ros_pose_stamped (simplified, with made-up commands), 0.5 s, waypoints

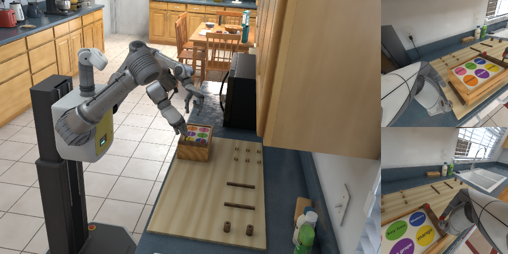R 484 54 150, 35 24 -90, 57 -82 0, 0, tips 17 40 134, 17 63 135, 7 48 68, -11 47 60. L 480 327 139, -7 -41 -91, -99 17 0, 24, tips 14 -23 134, 16 -79 136, 7 -47 80, -11 -43 72. Base. Camera 706 -1369 907, -12 89 -45, 98 16 6
right_pose: {position: {x: 0.4845, y: 0.0543, z: 0.1502}, orientation: {x: -0.931, y: -0.292, z: -0.209, w: 0.063}}
right_gripper: {position: 0.0000}
right_thumb: {thumb_x: 0.0168, thumb_y: 0.0395, thumb_z: 0.1336}
right_index: {index_x: 0.0173, index_y: 0.0629, index_z: 0.1355}
right_middle: {middle_x: 0.0071, middle_y: 0.0484, middle_z: 0.0681}
right_ring: {ring_x: -0.0108, ring_y: 0.0470, ring_z: 0.0600}
left_pose: {position: {x: 0.4797, y: 0.3274, z: 0.1386}, orientation: {x: 0.631, y: -0.747, z: 0.136, w: 0.160}}
left_gripper: {position: 0.0242}
left_thumb: {thumb_x: 0.0140, thumb_y: -0.0227, thumb_z: 0.1337}
left_index: {index_x: 0.0162, index_y: -0.0791, index_z: 0.1356}
left_middle: {middle_x: 0.0069, middle_y: -0.0471, middle_z: 0.0800}
left_ring: {ring_x: -0.0105, ring_y: -0.0431, ring_z: 0.0716}
base: {forward: 0.0000, left: 0.0000, turn_left: 0.000}

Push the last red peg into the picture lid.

right_pose: {position: {x: 0.4841, y: 0.0563, z: 0.1242}, orientation: {x: -0.926, y: -0.295, z: -0.225, w: 0.065}}
right_thumb: {thumb_x: 0.0227, thumb_y: 0.0771, thumb_z: 0.1147}
right_index: {index_x: 0.0252, index_y: 0.0245, index_z: 0.1144}
right_middle: {middle_x: 0.0070, middle_y: 0.0481, middle_z: 0.0680}
right_ring: {ring_x: -0.0108, ring_y: 0.0461, ring_z: 0.0599}
left_pose: {position: {x: 0.4801, y: 0.3268, z: 0.1389}, orientation: {x: 0.631, y: -0.747, z: 0.134, w: 0.161}}
left_thumb: {thumb_x: 0.0142, thumb_y: -0.0225, thumb_z: 0.1338}
left_index: {index_x: 0.0163, index_y: -0.0788, index_z: 0.1350}
left_middle: {middle_x: 0.0062, middle_y: -0.0470, middle_z: 0.0800}
left_ring: {ring_x: -0.0105, ring_y: -0.0431, ring_z: 0.0717}
base: {forward: 0.0001, left: 0.0003, turn_left: 0.000}
